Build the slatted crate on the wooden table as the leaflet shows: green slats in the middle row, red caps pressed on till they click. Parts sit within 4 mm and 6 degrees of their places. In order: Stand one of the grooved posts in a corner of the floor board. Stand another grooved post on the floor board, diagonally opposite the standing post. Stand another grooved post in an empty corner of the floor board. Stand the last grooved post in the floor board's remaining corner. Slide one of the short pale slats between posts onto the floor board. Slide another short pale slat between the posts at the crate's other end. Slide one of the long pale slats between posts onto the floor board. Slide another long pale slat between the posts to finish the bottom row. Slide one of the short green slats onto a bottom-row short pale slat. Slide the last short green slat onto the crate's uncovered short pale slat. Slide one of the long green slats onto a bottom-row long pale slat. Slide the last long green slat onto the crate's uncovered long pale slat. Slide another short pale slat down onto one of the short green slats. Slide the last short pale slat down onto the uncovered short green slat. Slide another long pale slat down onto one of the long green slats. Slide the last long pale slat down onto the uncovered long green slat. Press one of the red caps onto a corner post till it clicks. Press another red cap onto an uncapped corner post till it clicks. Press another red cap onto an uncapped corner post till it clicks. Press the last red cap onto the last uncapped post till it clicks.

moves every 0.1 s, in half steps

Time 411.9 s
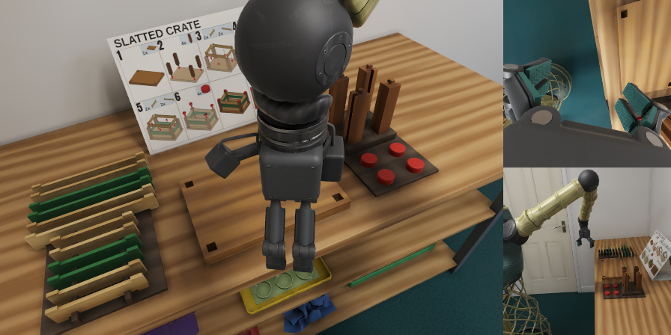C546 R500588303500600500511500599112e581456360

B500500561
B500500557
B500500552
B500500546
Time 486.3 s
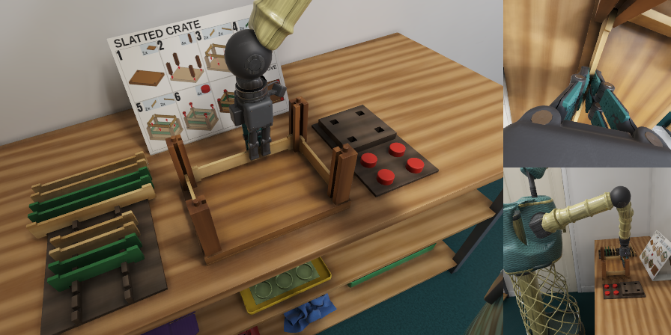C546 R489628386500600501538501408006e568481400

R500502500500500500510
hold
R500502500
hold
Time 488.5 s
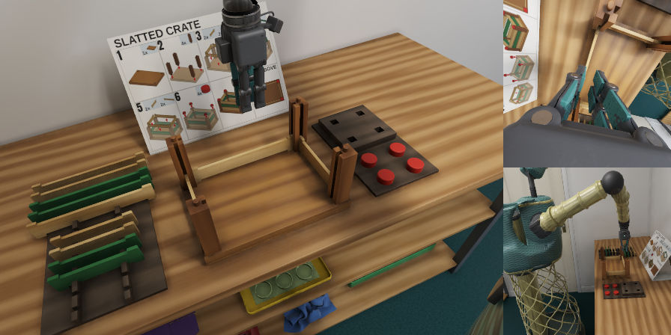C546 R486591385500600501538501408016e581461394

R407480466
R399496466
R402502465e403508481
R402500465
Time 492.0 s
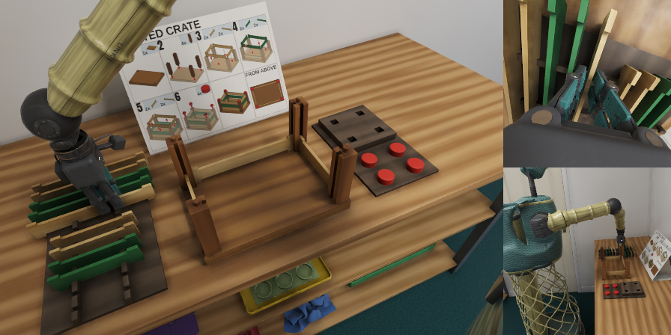C546 R407633356500600501538501408016e504505370

hold
R500498500500500500484
hold
hold
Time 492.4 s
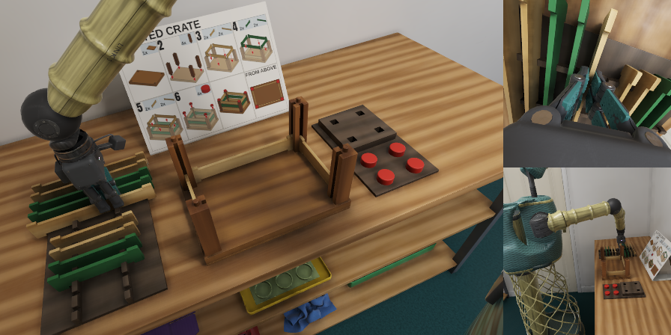C546 R407633357500600501538501408007e504505370

hold
hold
hold
R501486498
R501470498
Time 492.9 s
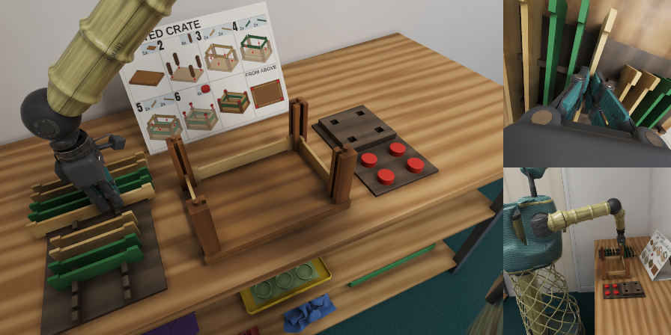C546 R407632357500600501538501408006e504504370

R500444500
R501422498
R501404498e519432501
R501396498e522430501
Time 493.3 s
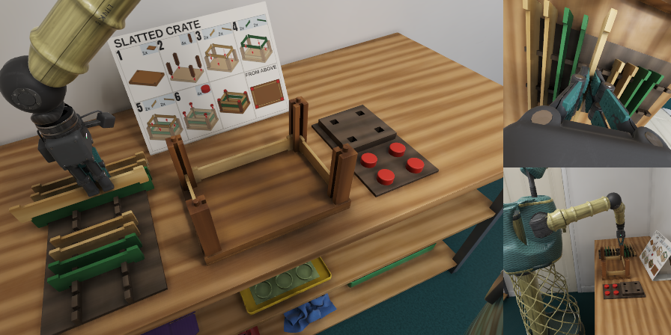C546 R407616356500600501538501408006e508493371

R503392500e528432502
R510396500e529436504
R530412496e539436508
R552432493e550438516
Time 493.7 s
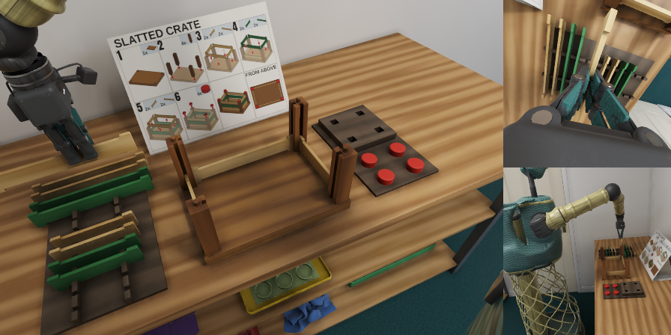C546 R410594356500600501538501408006e515477372

R579462489e560444523
R597490490e565452526
R606502489e568458526
R607504487e567460523
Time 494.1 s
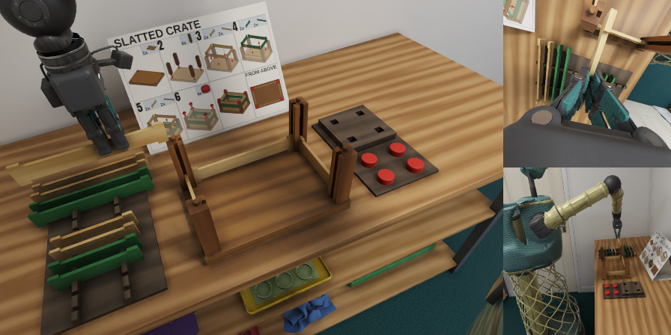C546 R430589354499600501538501408006e529466377

R608502486e567462520
R608502486e565464519
R605502486e564466516
R607504487e564468513
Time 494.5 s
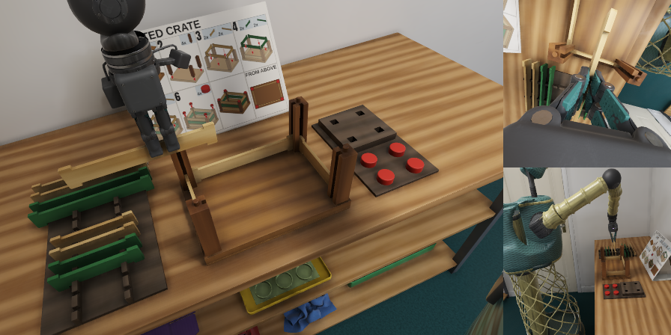C546 R453589351499600501538501408006e543457380

R607504487e565470512
R607502487e565470509
R607504487e564472506
R605504486
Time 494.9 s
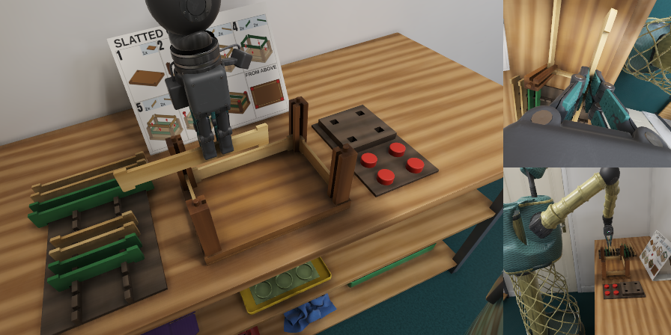C546 R477590348500600501538501408006e558450382

R605502486
R602502487
R589502489
R572502492
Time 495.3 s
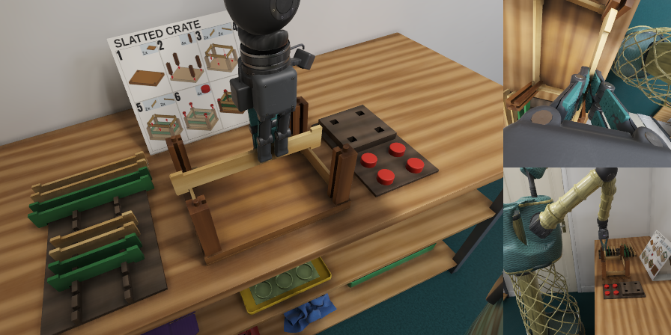C546 R499591346499600501538501408006e572445383

R549502493
R528500495
R511500498
hold
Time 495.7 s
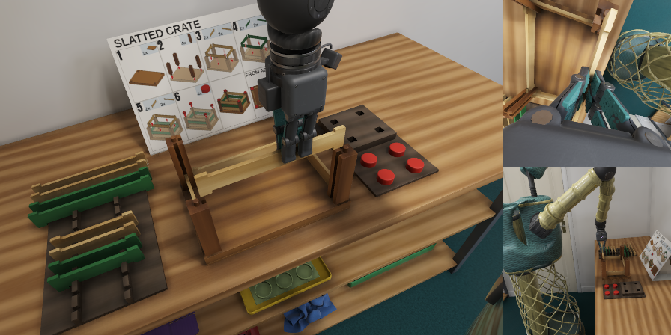C546 R507591345500600501538501408006e578444384

hold
hold
hold
R501508498
R501516498
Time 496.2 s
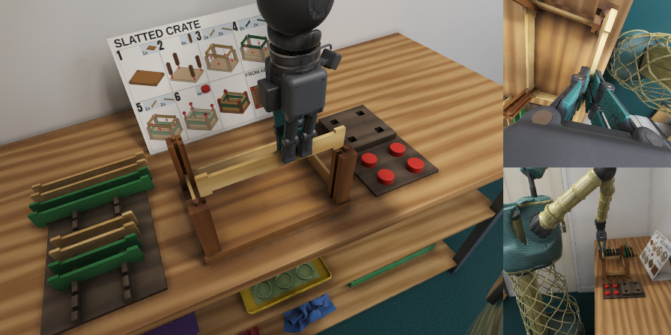C546 R507591345500600501538500408006e577444384

R500522500
R500522500
R500518500
R500514500
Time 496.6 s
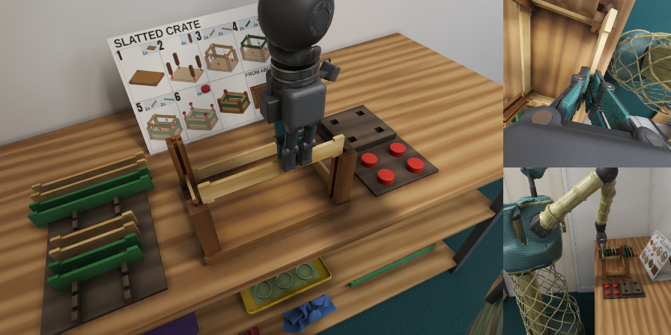C546 R507596345500600501538500408006e574447385

R498510499
hold
hold
R501498498
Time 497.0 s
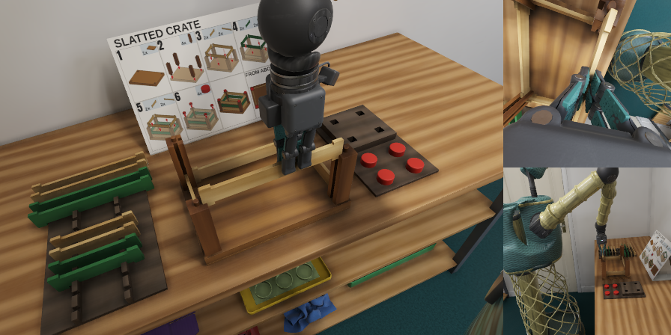C546 R507598345500600501538500408006e572448385

hold
hold
R500512500
R500528500
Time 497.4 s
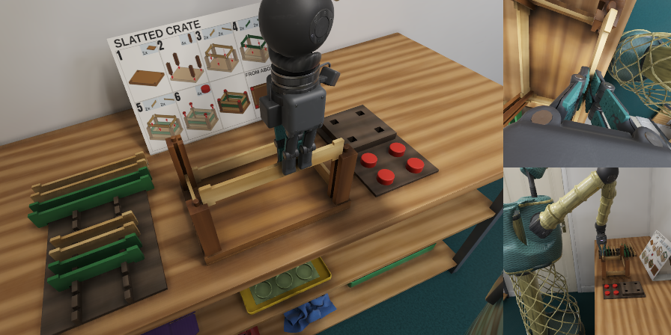C546 R507598345500600501538501408006e572448385

R498552499
R498572499
R499582502
R500584500
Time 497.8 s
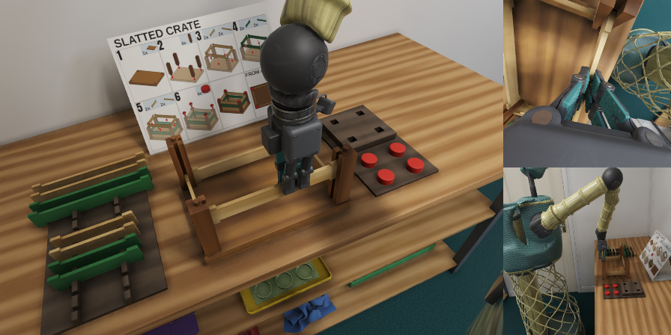C546 R507613345501600501538500408006e562458389

R500574500
R500560500
R501542498
R500526497
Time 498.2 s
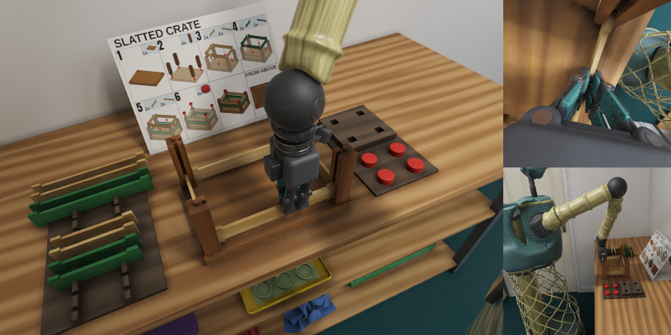C546 R507627345501600501538500408006e556470392

R498512499
R500502500500500500510
hold
hold
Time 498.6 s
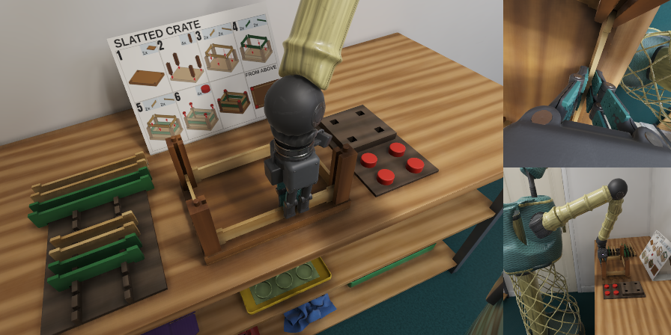C546 R507629345501600501538501408016e555472393

hold
hold
hold
R500486500
R500468500
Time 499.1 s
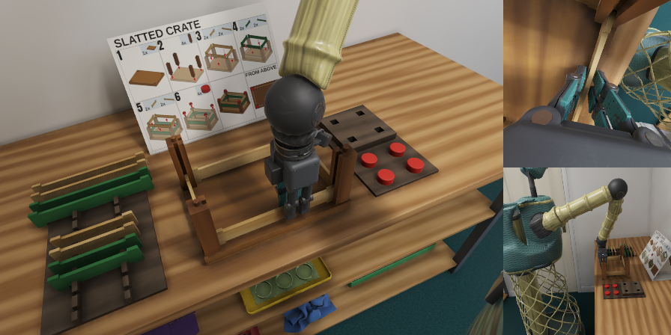C546 R507628345501600501538500408016e555471392

R500440497
R500416497
R501400498
R500392500
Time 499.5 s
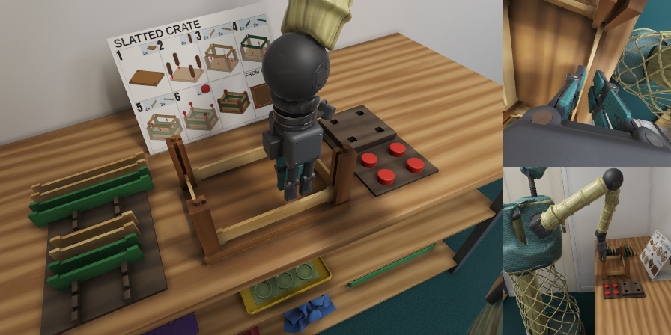C546 R507610345500600501538501408016e563455387

R492392497
R477402494
R443436484
R410470475
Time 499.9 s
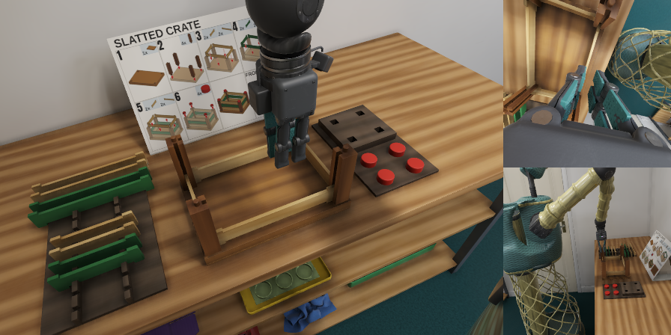C546 R501590343500600501538501408016e571442381

R390492471
R389500470
R394502469
R394502469
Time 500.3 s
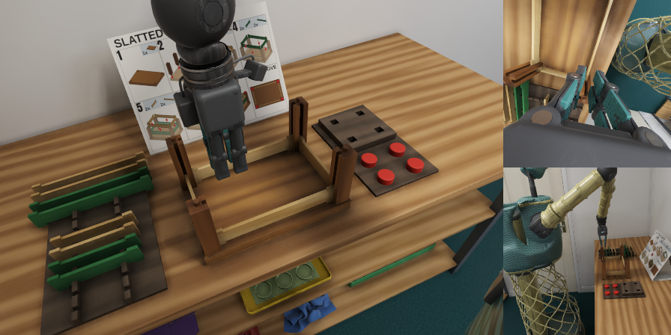C546 R477589336501600501538500408016e551446377

R392502470
R390502471
R390502471
R393504471
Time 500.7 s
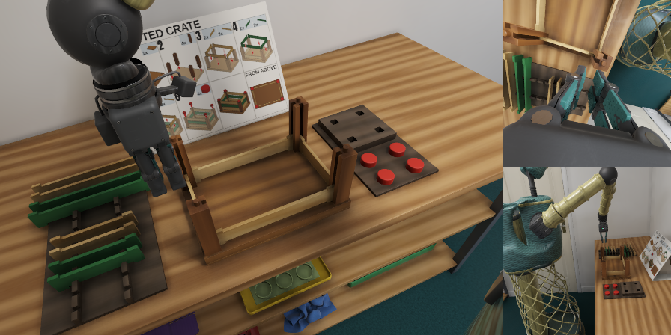C546 R453590330501600501538500408016e533453372

R396510471
R399524473e423540467
R413552478e423554470
R429578482e429566476
